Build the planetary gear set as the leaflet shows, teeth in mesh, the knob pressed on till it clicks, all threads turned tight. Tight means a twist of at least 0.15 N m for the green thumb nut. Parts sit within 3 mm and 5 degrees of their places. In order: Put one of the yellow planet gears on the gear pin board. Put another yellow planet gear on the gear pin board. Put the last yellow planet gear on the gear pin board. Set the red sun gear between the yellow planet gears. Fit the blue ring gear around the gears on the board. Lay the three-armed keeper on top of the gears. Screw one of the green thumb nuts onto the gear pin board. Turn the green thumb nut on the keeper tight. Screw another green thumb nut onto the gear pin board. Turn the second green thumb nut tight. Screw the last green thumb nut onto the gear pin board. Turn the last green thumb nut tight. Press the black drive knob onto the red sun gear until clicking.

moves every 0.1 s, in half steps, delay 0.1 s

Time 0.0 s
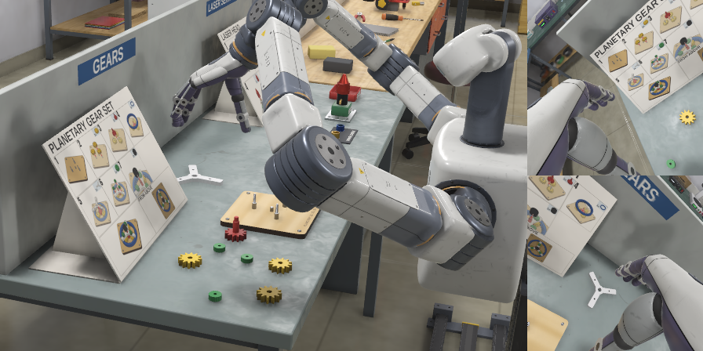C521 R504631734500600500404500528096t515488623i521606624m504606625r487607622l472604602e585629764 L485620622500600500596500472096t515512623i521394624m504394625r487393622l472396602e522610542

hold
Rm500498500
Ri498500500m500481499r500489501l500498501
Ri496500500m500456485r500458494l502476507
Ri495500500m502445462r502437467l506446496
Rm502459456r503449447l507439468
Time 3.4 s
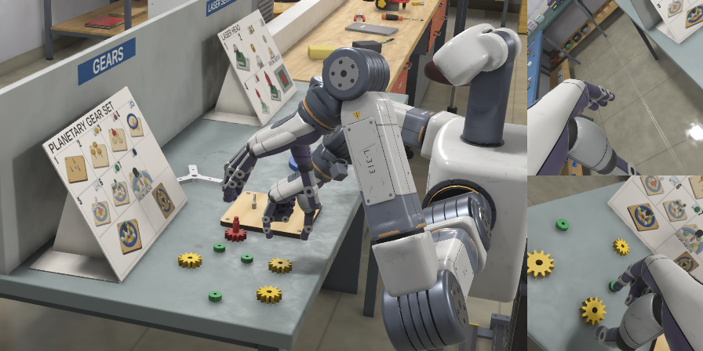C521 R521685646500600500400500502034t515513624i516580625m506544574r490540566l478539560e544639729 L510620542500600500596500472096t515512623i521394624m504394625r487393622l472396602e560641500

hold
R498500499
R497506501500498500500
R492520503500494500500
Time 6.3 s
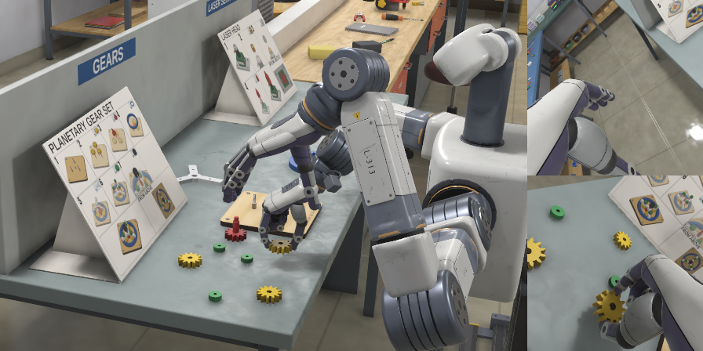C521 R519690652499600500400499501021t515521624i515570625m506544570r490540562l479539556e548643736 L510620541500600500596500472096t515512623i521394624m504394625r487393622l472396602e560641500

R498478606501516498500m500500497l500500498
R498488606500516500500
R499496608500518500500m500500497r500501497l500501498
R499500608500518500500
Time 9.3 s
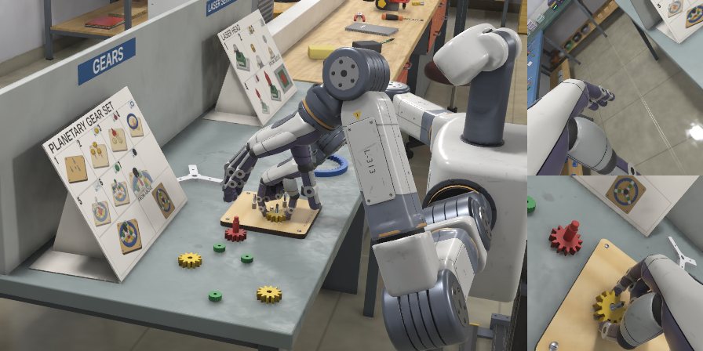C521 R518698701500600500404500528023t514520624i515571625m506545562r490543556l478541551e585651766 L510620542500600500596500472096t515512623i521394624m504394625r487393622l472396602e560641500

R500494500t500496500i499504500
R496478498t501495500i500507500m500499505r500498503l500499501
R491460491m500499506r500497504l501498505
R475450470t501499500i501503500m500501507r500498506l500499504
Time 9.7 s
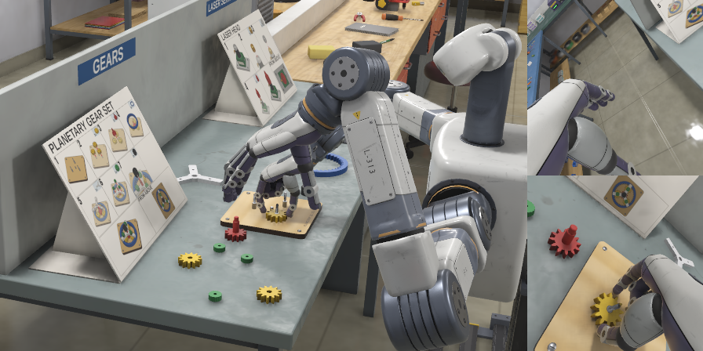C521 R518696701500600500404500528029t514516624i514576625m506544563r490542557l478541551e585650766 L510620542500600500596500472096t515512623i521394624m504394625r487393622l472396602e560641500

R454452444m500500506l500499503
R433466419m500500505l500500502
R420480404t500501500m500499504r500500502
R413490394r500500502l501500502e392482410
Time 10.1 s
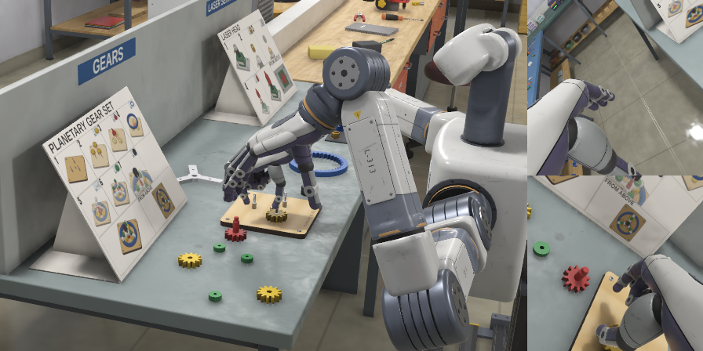C521 R507687689501600500404501528032t515515624i515579625m506544572r490540563l478540556e571645759 L510620542500600500596500472096t515512623i521394624m504394625r487393622l472396602e560641500

R413496394r500500502
R413500394r500500502l500500502
R413502396r500500502l500500502
R415504399499498502500
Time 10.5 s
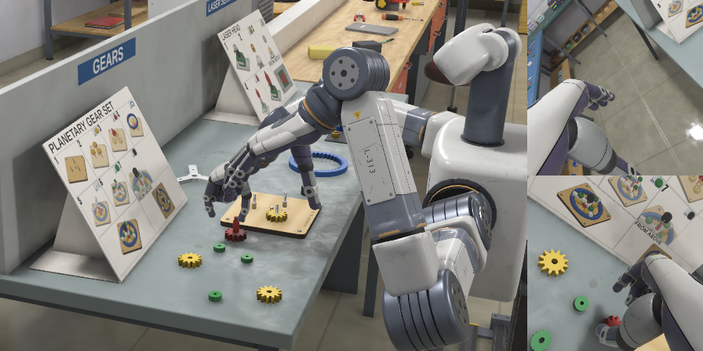C521 R489686667501600500404501528031t515515624i515579625m506544574r490540565l478539559e550642738 L510620542500600500596500472096t515512623i521394624m504394625r487393622l472396602e560641500

R424508408
R444518433
R466524459
R483518485
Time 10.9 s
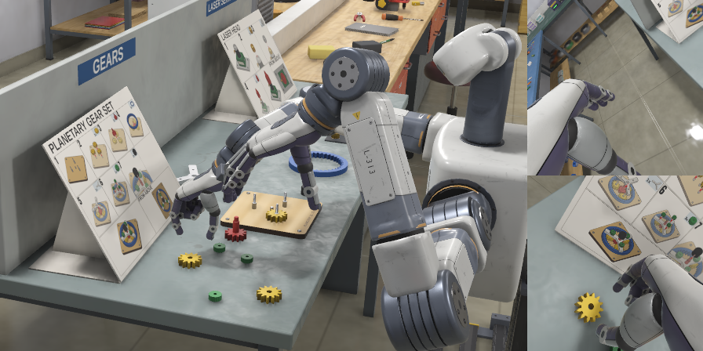C521 R475688650501600500404501528031t515515624i515579625m506544574r490540566l478539560e539643718 L510620541500600500596500472096t515512623i521394624m504394625r487393622l472396602e560641500

R495508497
R499502502
hold
hold
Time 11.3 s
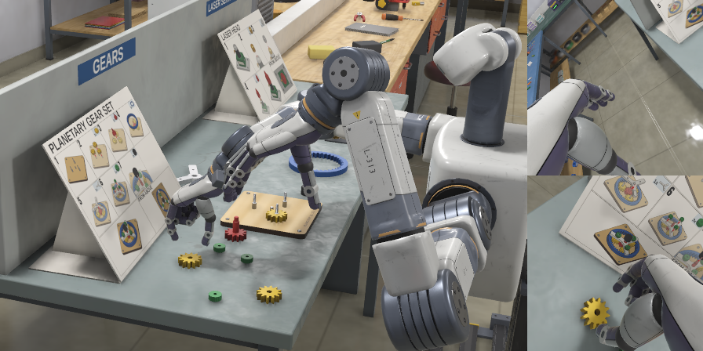C521 R473690649501600499404501528031t515515624i515579625m506544574r490540566l478539560e538644715 L510620542500600500596500472096t515512623i521394624m504394625r487393622l472396602e560641500

R500518500502502501500
R502538501502506501500
R503546499
R503542499
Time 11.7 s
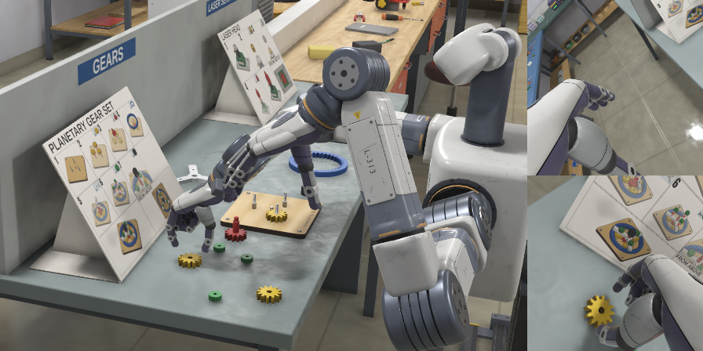C521 R474695649500600500405500530031t515515624i515579625m506544574r490540566l478539560e537646715 L510620542500600500596500472096t515512623i521394624m504394625r487393622l472396602e560641500

R502534501
R500522500
R500512500
hold
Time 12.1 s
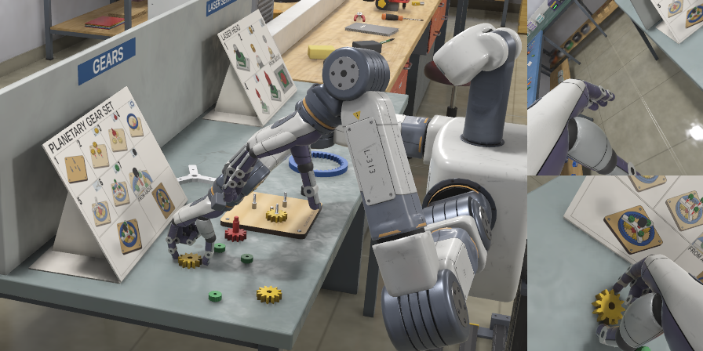C521 R474701649500600500405500530031t515515624i515579625m506544574r490540566l478539560e537649715 L510620542500600500596500472096t515512623i521394624m504394625r487393622l472396602e560641500

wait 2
Rt500505500i500495500
R497500501
Ri500495500
R497500501t500504500i500495500
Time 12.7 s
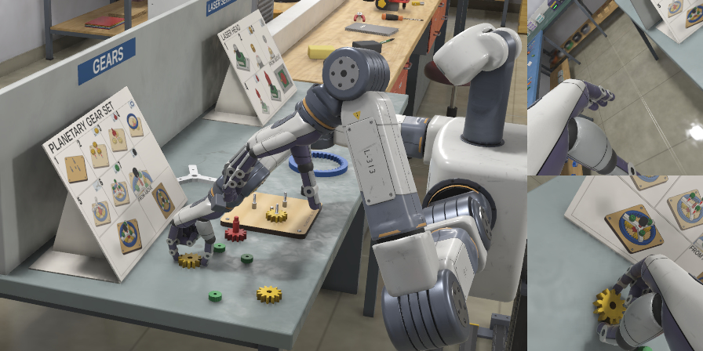C521 R474701649500600500405500530026t515518624i515575625m506544574r490540566l478539560e537649715 L510620542500600500596500472096t515512623i521394624m504394625r487393622l472396602e560641500

hold
R500494500t501511498i501489498m500500498r500500498l501500498
R502476501t502519495i503481495m500500497r500500497
R505456507t502521495i503480495m500500497l501500497
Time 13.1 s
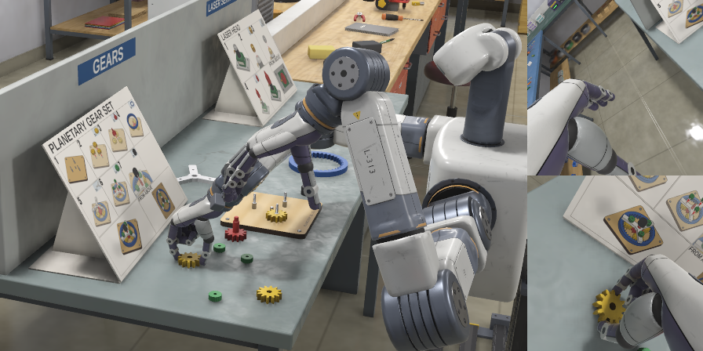C521 R474700649500600500405500530023t515520624i515573625m506544573r490540565l479539559e537649715 L510620542500600500596500472096t515512623i521394624m504394625r487393622l472396602e560641500

R519440529t501522495i502479494m500500497r500500497e514476536
R535434552m500500497r500500497l501500498
R551448573m500500497l500500498
R562464588t502520495m500500497r500500497l500500498
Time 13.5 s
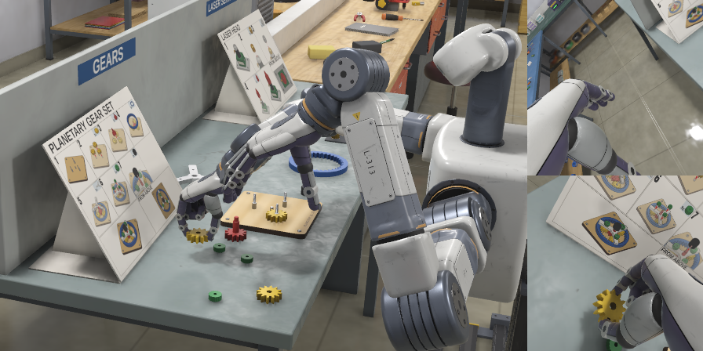C521 R479688656500600500405500530020t515522624i514572625m506544569r490540562l479539556e540644721 L510620541500600500596500472096t515512623i521394624m504394625r487393622l472396602e560641500

R568480595
R568490595500498500500m500500497r500501497l500501498
R567496597
R567498597499498497500
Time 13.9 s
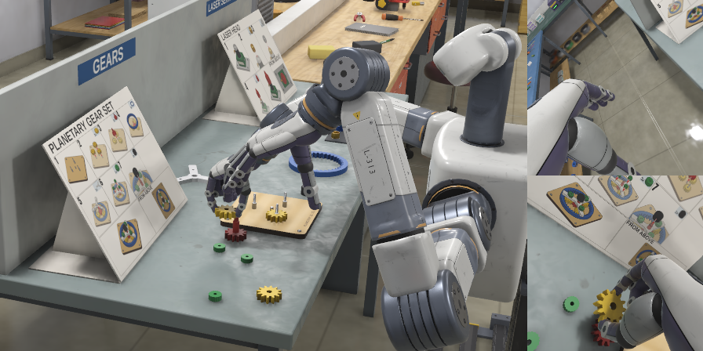C521 R492684675499600500404499529021t515522624i514572625m506544566r490541559l479540553e552642741 L510620542500600500596500472096t515512623i521394624m504394625r487393622l472396602e560641500

R569500597m500501498r500501498l500501498
R569502597501498498500
R568500595
R568500595t501521495r500501499
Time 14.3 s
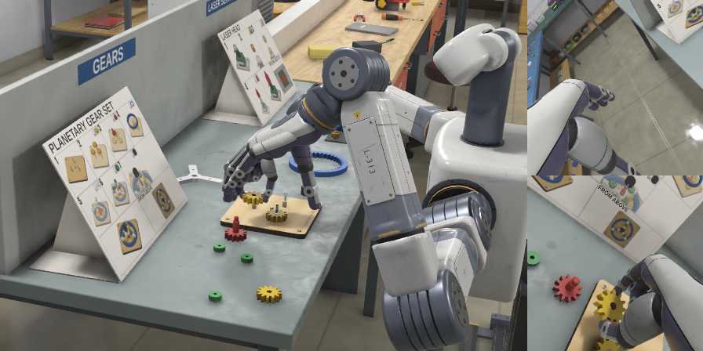C521 R507684696499600500404499528021t515522624i514572625m506545563r490542557l478541551e571643759 L510620542500600500596500472096t515512623i521394624m504394625r487393622l472396602e560641500

R568502595
R565504591500498500500
R550508571
R533512547
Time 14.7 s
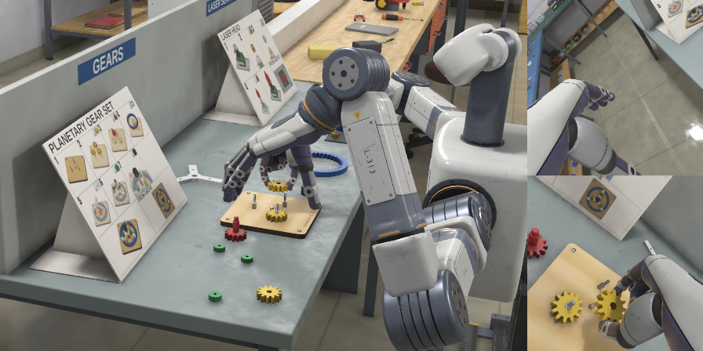C521 R519685713499600500404499528021t515522624i514572625m506545563r490542556l478541551e596645770 L510620542500600500596500472096t515512623i521394624m504394625r487393622l472396602e560641500

R516510523
R505504509501500498500
hold
hold
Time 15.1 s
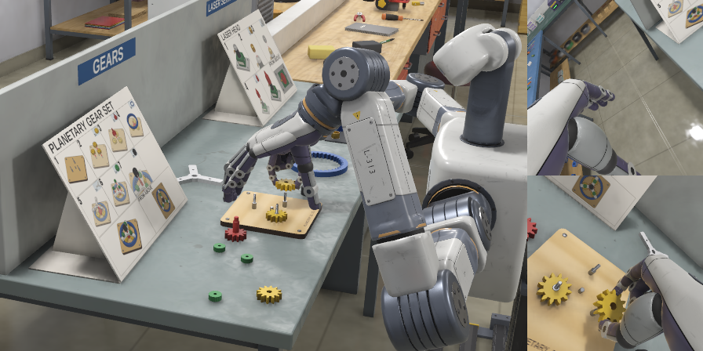C521 R523686719500600500404500527021t515522624i514572625m506545563r490542556l478541551e606647772 L510620542500600500596500472096t515512623i521394624m504394625r487393622l472396602e560641500

R499510497500498500500
R499520497498496499500
R499528497
R500530500
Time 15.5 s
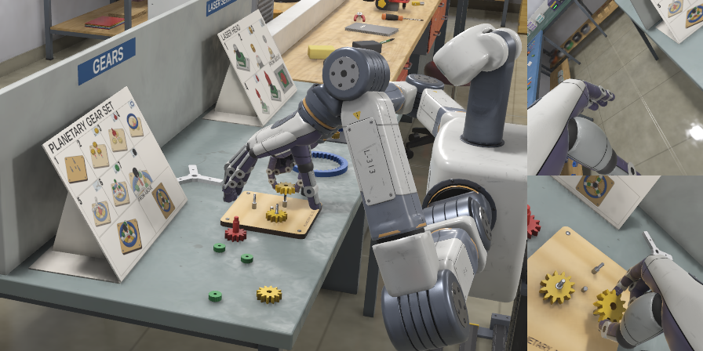C521 R523689719500600500403500525021t515522624i514572625m506545563r490542556l478541551e606647772 L510620542500600500596500472096t515512623i521394624m504394625r487393622l472396602e560641500

R500532500
R500532500
R500530500
R500526500
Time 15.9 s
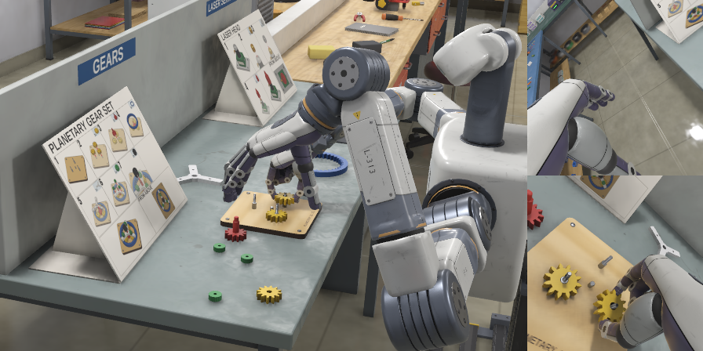C521 R523695719500600499403500525021t515522624i514572625m506545563r490542556l478541551e606650772 L510620542500600500596500472096t515512623i521394624m504394625r487393622l472396602e560641500

R500516500
hold
hold
Rt500516497i503484497
R500498500t500505499i501495499
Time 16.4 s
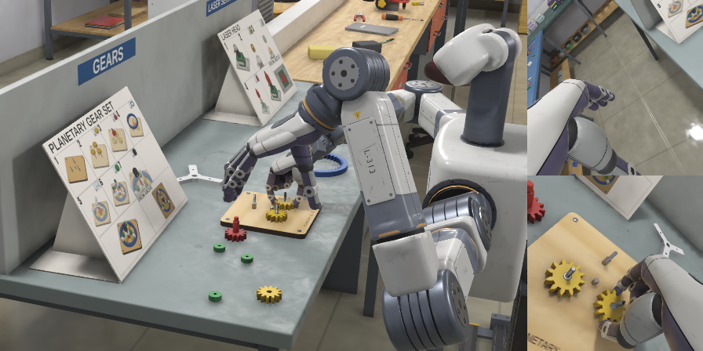C521 R523698719500600500403500525021t514522624i514572625m506545563r490542556l478541551e606651772 L510620542500600500596500472096t515512623i521394624m504394625r487393622l472396602e560641500

Rt500499500i500501500
R500494500t500497500i499503500
R500478496t500495500i499504500
R498462486500498500500t501495500i500505500m500499505r500500503l500500503
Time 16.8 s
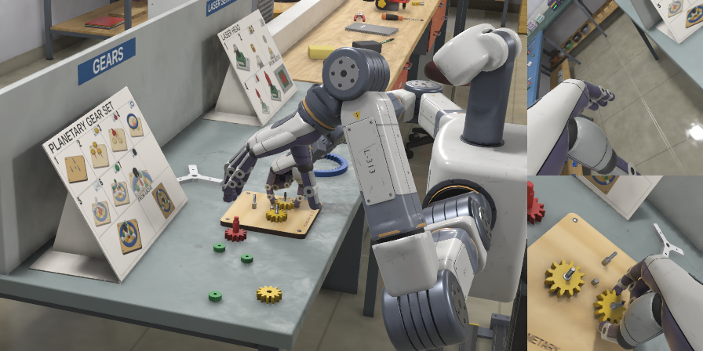C521 R523698719500600499403500525024t514520624i514573625m506545563r490542556l478541551e606651772 L510620542500600500596500472096t515512623i521394624m504394625r487393622l472396602e560641500

R496456454500494500500i501504500m500500506r500499504l500499503
R493460419500492500500t501499500i501502500m500500506r500498507l501498506e422478482 Le500500500
R488472387500490500500i501500500m500500506e392474470
R485486371501488498500m500499505r500500504l500500503e370482453
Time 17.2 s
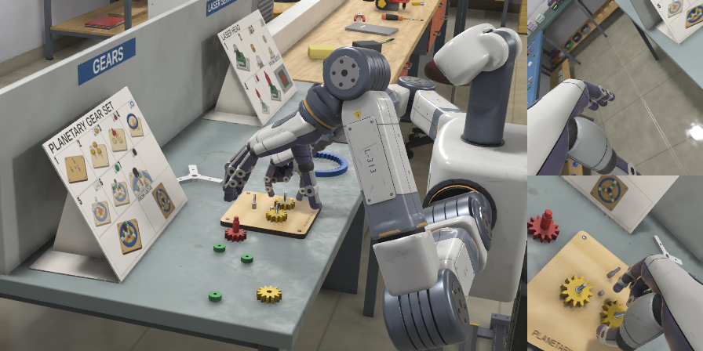C521 R523690710500600499402500522032t515515624i515579625m506544569r490541560l478540555e598648771 L511620542500600500596500472096t515512623i521394624m504394625r487393622l472396602e560641500

R487496361501484498500r500500502l500500502e362490436
R487500361500484500500r500500502l500500502e368488423
R486500362500486500500e374492411
R486500362500486500500r500500501e384490400
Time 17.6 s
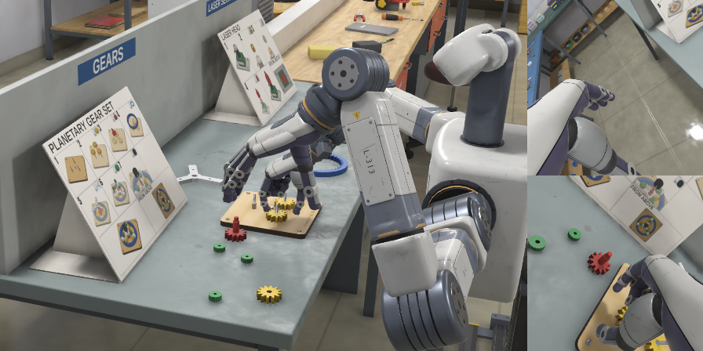C521 R520688682500600500401500512031t515515624i515579625m506543574r490540565l478539559e571644759 L510620542500600500596500472096t515512623i521394624m504394625r487393622l472396602e560641500

R487500361499486502500e395496392
R487500361499486502500e408496387
R487500361498486499500e421496382
R489500362498486499500
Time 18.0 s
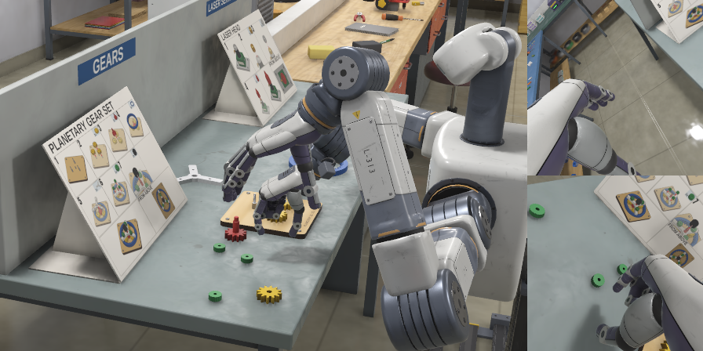C521 R517688653500600500400500502031t515515624i515579625m506543574r490540566l479539559e548643736 L510620542500600500596500472096t515512623i521394624m504394625r487393622l472396602e560641500

R488500368500486500500
R487502374499486502500
R491508404499490502500
R495512437499492502500
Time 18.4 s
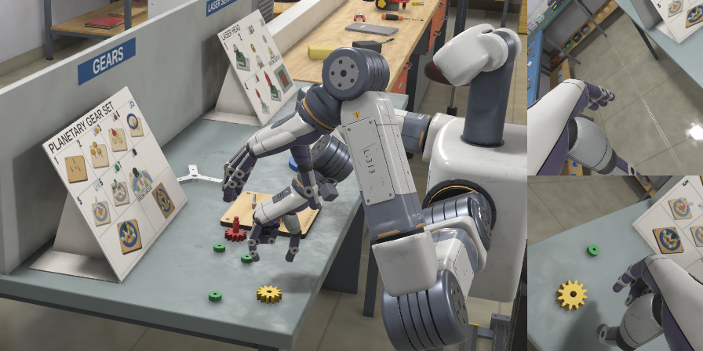C521 R514688626501600500400501493031t515515624i515579625m506543574r490540566l479539559e537642711 L510620541500600500596500472096t515512623i521394624m504394625r487393622l472396602e560641500

R497510474
R499504493
R500500500
hold
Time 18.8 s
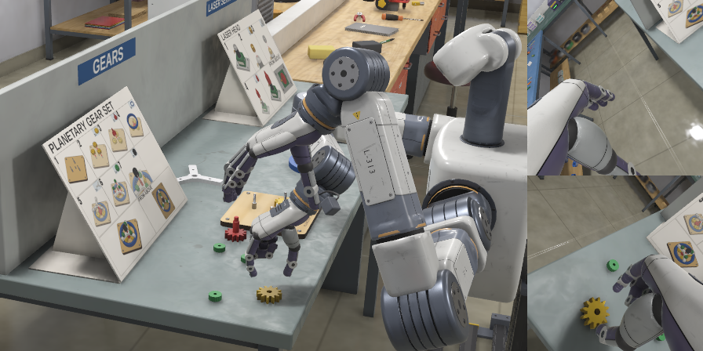C521 R513690617500600500401500489031t515515624i515579625m506543574r490540566l479539559e535642704 L510620542500600500596500472096t515512623i521394624m504394625r487393622l472396602e560641500

hold
R499518502
R499538502
R500546500
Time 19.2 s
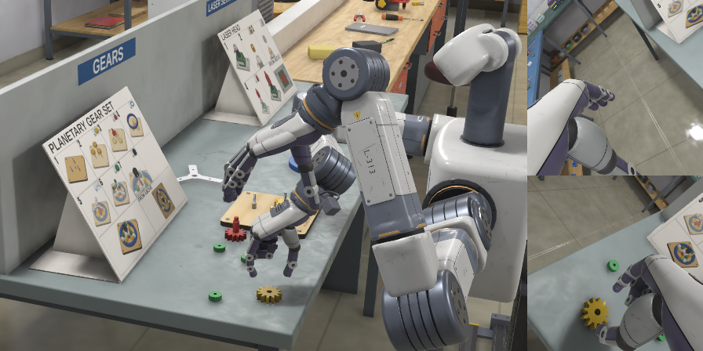C521 R513691617500600500401500489031t515515624i515579625m506543574r490540566l479539559e535643704 L510620541500600500596500472096t515512623i521394624m504394625r487393622l472396602e560641500

R500542500
R502534501
R502522501
R500512500
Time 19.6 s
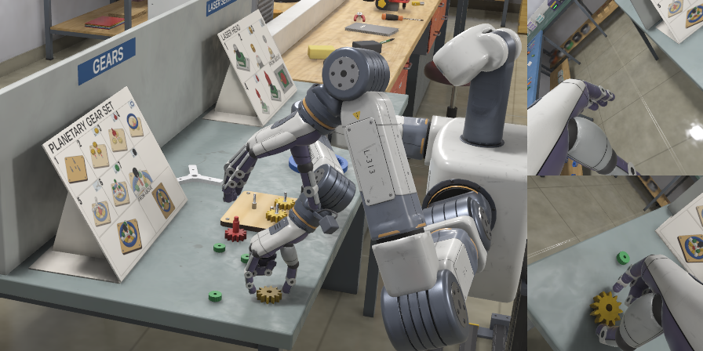C521 R513700617500600500401500489031t515515624i515579625m506543574r490540566l479539559e534647704 L510620542500600500596500472096t515512623i521394624m504394625r487393622l472396602e560641500

hold
hold
hold
R500500500500502500500t500505500i500495500
R497500501
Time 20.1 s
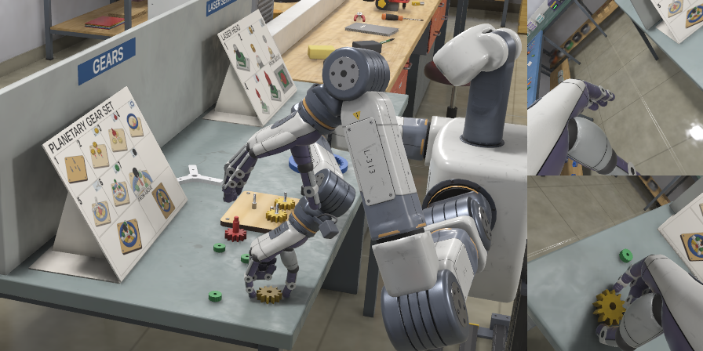C521 R513701617500600500401500489030t515515624i515578625m506543574r490540566l479539559e534648704 L510620542500600500596500472096t515512623i521394624m504394625r487393622l472396602e560641500

Rt500505500
R497500501t500504500i500496500
R498498499i500496500
R500494500t501512498i501488498m500500498r500500498l500500498
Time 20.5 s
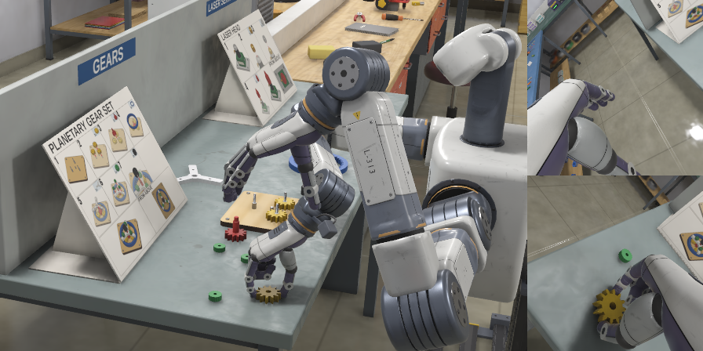C521 R513701617500600500401500490024t515519624i515574625m506543574r490540566l479539559e534648703 L510620542500600500596500472096t515512623i521394624m504394625r487393622l472396602e560641500

R501476503t501520495i502480495m500500497r500500497e501496503
R499456511t502521495i503480495m500500497l501500497
R497442534500498500500t502522494i503478494m500500497r500500497
R496436560t502521495m500500497r500500497l501501498
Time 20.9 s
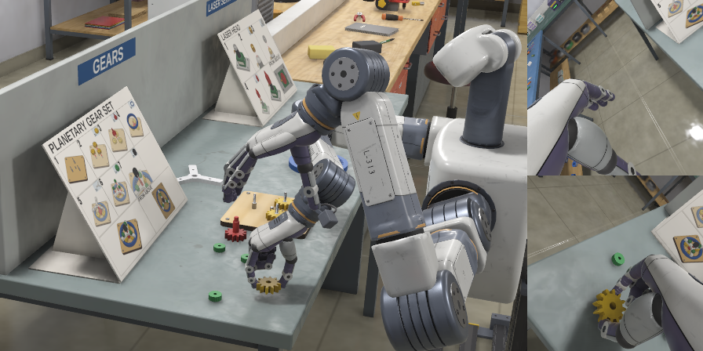C521 R513695619500600500401500490021t515522624i516572625m507543571r490540563l479539557e535646704 L510620541500600500596500472096t515512623i521394624m504394625r487393622l472396602e559641500

R493448588498496499500m500500497l500500498
R492464605498494499500m500500497r499500497l500500498
R491480616501494498500
R490488617501496498500m500500497r500501497l500501498
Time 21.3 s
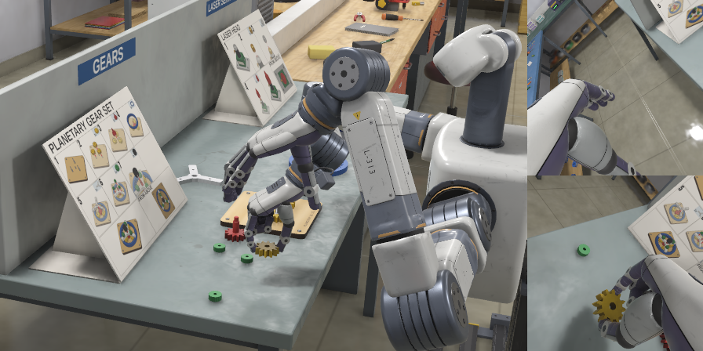C521 R511685637500600499401500487020t515522624i515571625m507543567r490540559l479540554e540641722 L510620542500600500596500472096t515512623i521394624m504394625r487393622l472396602e559641500

R491496616500494500500
R490500617500494500500
R491502616m500501498r500501499l500501498
R491500616500496500500
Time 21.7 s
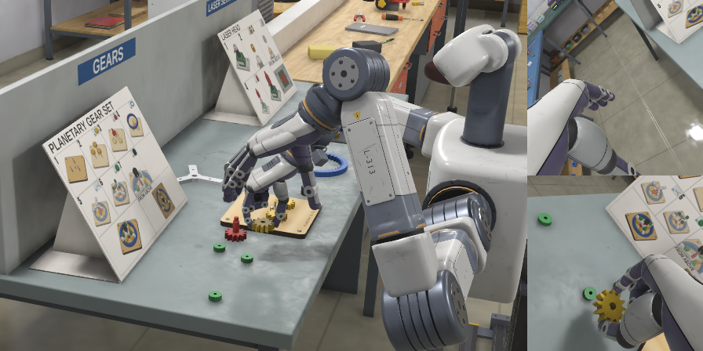C521 R509684662500600499401500483020t515522624i515571625m507543564r490541557l479541552e555643744 L510620542500600500596500472096t515512623i521394624m504394625r487393622l472396602e559641500

R490500617500494500500
R492500618501494498500m500501499r499501499
R492500618501494498500
R491500616
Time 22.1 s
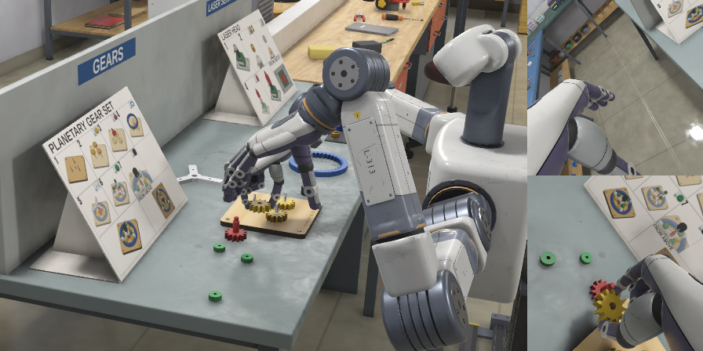C521 R508684686501600500402501479021t515522624i515571625m507545563r490542556l478542551e573646760 L510620542500600500596500472096t515512623i521394624m504394625r487393622l472396602e559641500

R491500616502496501500
R492502609502496501500
R494508586500496500500
R495512557
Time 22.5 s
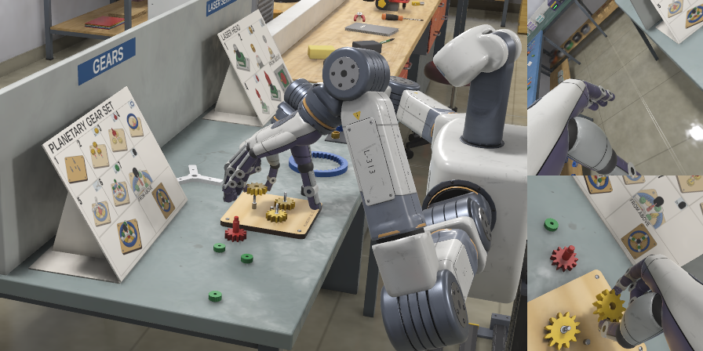C521 R506685709501600500403501476021t515522624i515571625m507545562r490543556l478542551e590648768 L510620542500600500596500472096t515512623i521394624m504394625r487393622l472396602e559641500

R497510530500498500500
hold
hold
hold
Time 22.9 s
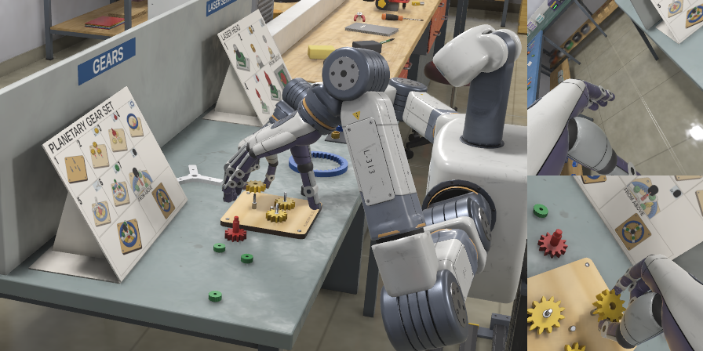C521 R506686715501600500403500475021t515522624i515571625m507545562r490543556l478542551e595649770 L510620542500600500596500472096t515512623i521394624m504394625r487393622l472396602e559641500

hold
R498510499501498503500
R499520497501496503500
R501528498
R500532500500498500500
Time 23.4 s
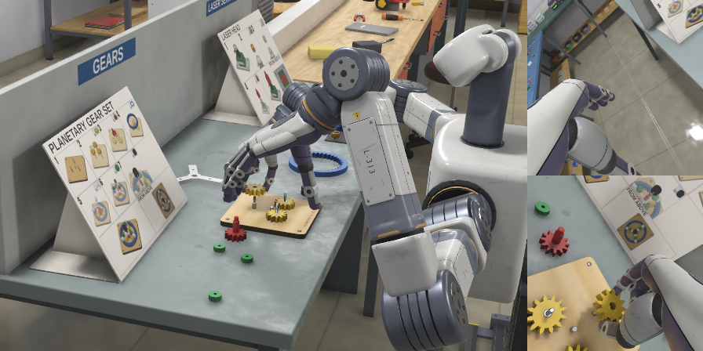C521 R505689714499600500404499473021t515522624i515571625m507545562r490543556l478542551e595650770 L510620542500600500596500472096t515512623i521394624m504394625r487393622l472396602e559641500

R499534502
R500532500e505502503
R502528501
R502526501
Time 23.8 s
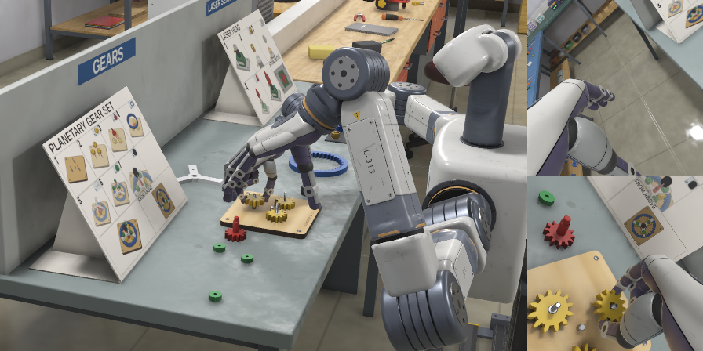C521 R505695714499600500404499473021t515522624i515571625m507545562r490543556l478542551e596652770 L510620542500600500596500472096t515512623i521394624m504394625r487393622l472396602e559641500

R501528503
R499522502
hold
hold
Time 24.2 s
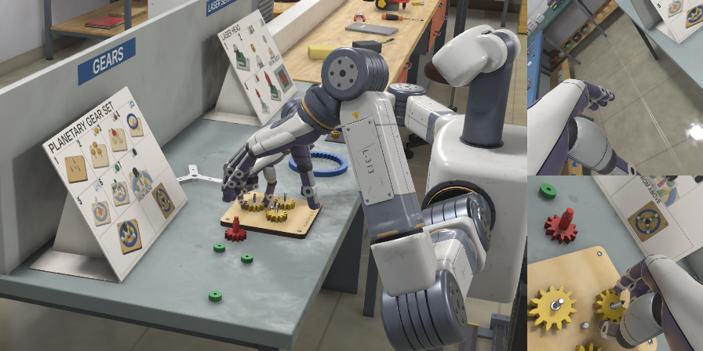C521 R506698715500600500404500473021t515522624i515571625m507545562r490543556l478542551e596652770 L510620542500600500596500472096t515512623i521394624m504394625r487393622l472396602e559641500

hold
Rt501511498i501489498
R500498500t501500500i501500500
Rt500498500i500502500
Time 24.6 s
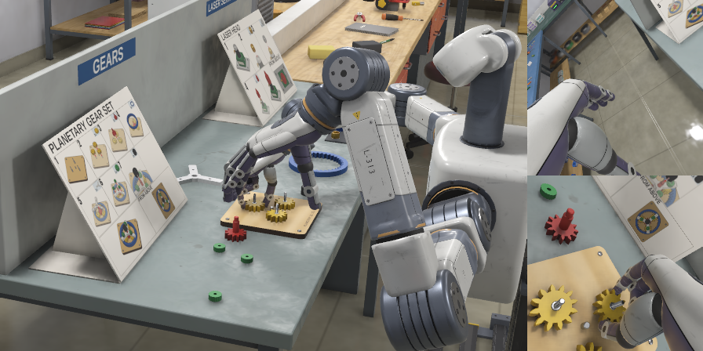C521 R506698715500600500404500473022t515521624i515572625m507545562r490543556l478542551e596652770 L510620542500600500596500472096t515512623i521394624m504394625r487393622l472396602e559641500

R498494499t500496500i500504500
R498472499t500495500i500505500m500499503r500499502l500499501
R500450500t500495500i499505500m500499506r501497503l501497503
R500436500t501497500i500502500r500498506l501498505
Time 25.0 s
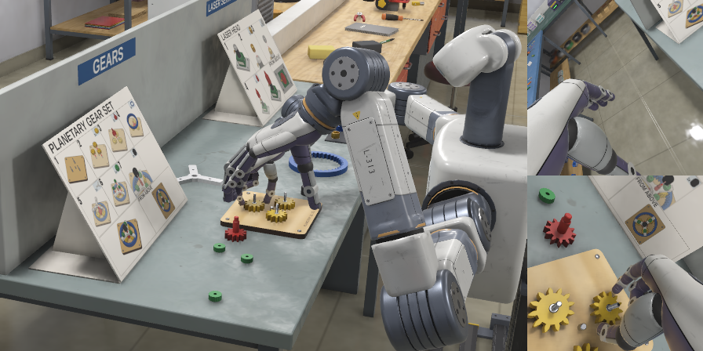C521 R505694714499600500404499473029t515516624i515577625m507544564r490542557l478541551e596652770 L510620542500600500596500472096t515512623i521394624m504394625r487393622l472396602e559641500

R500438500t501500500m500500506r500499504
R500460500t500501500m500500506r500500503l500500502
Rr500500502l500500502
Rm500500503r500500502
